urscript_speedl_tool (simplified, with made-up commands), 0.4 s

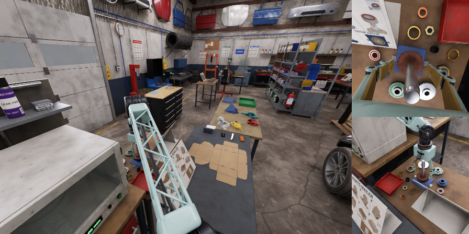R -372 886 1033, 1 100 -2, -39 -1 -92, 120. Camera 989, 0 43 90, 100 0 0

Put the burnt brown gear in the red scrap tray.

speedl(in_tool([-0.001, 0.001, 0.057, 0.00, -0.01, 0.00]), a=5)
rq_move(82)
